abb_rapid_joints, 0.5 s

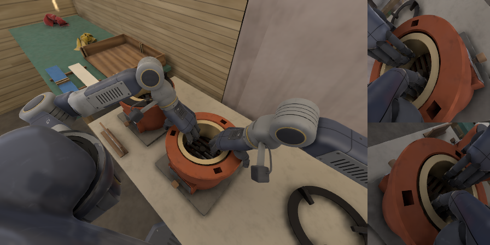R joints 24 85 -79 111 84 -77 -4, 356 13 168, 10 -21 -97, 4 98 -20, 83, tips 15 -3 124, 21 96 126, 4 96 125, -12 97 122, -27 96 106. L joints 68 79 -75 118 99 -86 -44, 360 200 168, 11 21 -97, 0 98 21, 83, tips 15 2 124, 21 -96 126, 4 -96 125, -12 -97 122, -27 -96 107. Torso joints 464. Base. Camera 101 38 600, 56 30 -77, 47 -88 0
T_ROB_R: MoveAbsJ [24.2,84.6,-79.1,111.1,84.1,-76.6,-3.8], vmax, fine, tool0;
T_ROB_R: g_MoveTo 83.4;
T_ROB_R: Set_thumb [15.2,-2.7,124.2];
T_ROB_R: Set_index [20.6,95.6,125.7];
T_ROB_R: Set_middle [4.2,96.0,125.5];
T_ROB_R: Set_ring [-12.2,96.6,121.5];
T_ROB_R: Set_little [-27.0,96.2,106.3];
T_ROB_L: MoveAbsJ [68.2,79.2,-75.3,117.6,99.4,-85.6,-43.6], vmax, fine, tool0;
T_ROB_L: g_MoveTo 83.3;
T_ROB_L: Set_thumb [14.9,2.5,124.3];
T_ROB_L: Set_index [21.3,-95.8,125.8];
T_ROB_L: Set_middle [3.7,-95.8,125.5];
T_ROB_L: Set_ring [-12.2,-96.8,121.8];
T_ROB_L: Set_little [-27.3,-96.0,106.6];
Set_torso [463.7];
Set_base [0.0,0.0,0.0];

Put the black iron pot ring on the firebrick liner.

T_ROB_R: MoveAbsJ [22.7,92.0,-69.6,108.2,93.5,-83.2,-3.4], vmax, fine, tool0;
T_ROB_R: Set_thumb [15.1,-2.6,124.2];
T_ROB_R: Set_index [20.6,95.8,125.6];
T_ROB_R: Set_ring [-12.1,96.2,121.5];
T_ROB_R: Set_little [-27.2,96.4,106.3];
T_ROB_L: MoveAbsJ [65.2,88.6,-64.2,114.2,111.0,-91.0,-39.4], vmax, fine, tool0;
T_ROB_L: g_MoveTo 83.2;
T_ROB_L: Set_thumb [14.9,1.9,124.3];
T_ROB_L: Set_index [20.5,-96.3,125.8];
T_ROB_L: Set_middle [3.8,-96.1,125.5];
T_ROB_L: Set_ring [-12.6,-96.7,121.8];
T_ROB_L: Set_little [-27.8,-97.3,106.3];
Set_torso [465.1];
